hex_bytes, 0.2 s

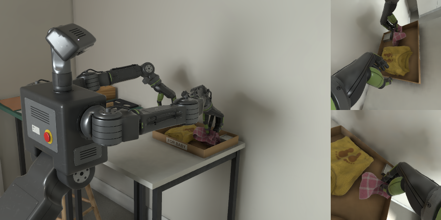R 215 675 1766, 0 100 -1, 71 1 70, 1, tips 16 33 125, 25 48 125, 3 50 126, -13 47 122, -28 49 109. L 18 634 1916, 0 100 0, -99 0 17, 30, tips 15 -24 125, 21 -70 126, 4 -69 126, -13 -70 122, -27 -72 109. Base. Camera 753, 1 31 95, 100 -2 0

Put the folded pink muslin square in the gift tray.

8008048518247F87FFFFF800800800800800800800800800800800800800800800800800800800800800AF6800800800800800800800800800800800800800800800800800800
